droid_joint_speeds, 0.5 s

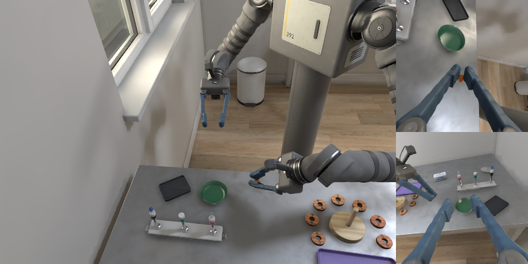R joints 22 26 -38 127 -164 63 -10, 516 29 989, 60 72 -35, 77 -64 0, 38. L joints 17 46 -12 107 -124 93 -45, 516 238 895, 25 -67 -70, -71 -62 34, 8. Camera 897 621 1583, -35 -65 -67, -83 54 -9

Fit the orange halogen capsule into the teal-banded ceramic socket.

[0.00, 0.00, 0.00, 0.00, 0.00, 0.00, 0.00, 0.70, 0.18, -0.05, 0.05, 0.00, -0.09, 0.25, 0.72, 1.00]
